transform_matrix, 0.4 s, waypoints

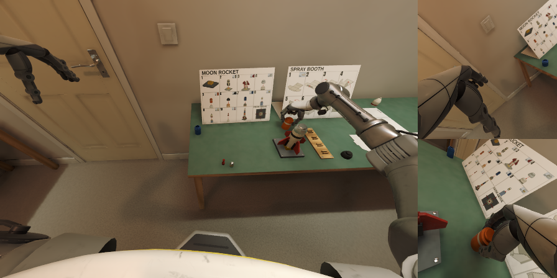R 766 -394 53, 0 -1 -100, 61 79 0, 36, tips 14 24 134, 26 76 135, 7 77 135, -11 43 66. L 470 481 383, 0 0 -100, -100 0 0, 104, tips 9 10 133, 25 -112 135, 7 -113 135, -11 -113 131. Base. Camera 133 7 592, 65 6 -76, 9 -100 0
right matrix: -0.795 0.607 0.000 0.766 0.607 0.795 -0.005 -0.394 -0.003 -0.004 -1.000 0.053; gripper: 0.036; thumb: 0.014 0.024 0.134; index: 0.026 0.076 0.135; middle: 0.007 0.077 0.135; ring: -0.011 0.043 0.066
left matrix: 0.001 -1.000 -0.002 0.470 -1.000 -0.001 -0.001 0.481 0.001 0.002 -1.000 0.383; gripper: 0.104; thumb: 0.009 0.010 0.133; index: 0.025 -0.112 0.135; middle: 0.007 -0.113 0.135; ring: -0.011 -0.113 0.131
base: 0.000 0.000 0.000

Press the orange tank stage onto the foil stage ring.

right matrix: -0.795 0.607 0.000 0.748 0.607 0.795 -0.005 -0.391 -0.003 -0.004 -1.000 0.116; gripper: 0.021; thumb: 0.016 0.053 0.125; index: 0.024 0.061 0.132; middle: 0.007 0.062 0.130; ring: -0.011 0.045 0.061
left matrix: 0.001 -1.000 -0.001 0.470 -1.000 -0.001 -0.001 0.481 0.001 0.001 -1.000 0.383
